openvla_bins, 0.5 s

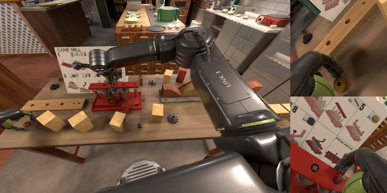R -178 -70 550, -2 66 75, -3 -75 66, 37, tips 13 20 124, 23 73 126, 6 73 125, -10 43 56, -22 42 51. L -652 150 534, -2 65 76, -20 74 -64, 45, tips 15 -17 124, 23 -77 125, 6 -77 125, -10 -40 66, -22 -39 60. Base. Camera 1317, 0 -66 -76

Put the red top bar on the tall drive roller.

127 131 133 128 127 126 60 128 128 128 128 128 128 128 128 128 128 128 128 128 128 128 128 128 128 128 128 128 122 128 128 128 128 127 128 128 128 128 128 128 128 128 128 128 128 128 128
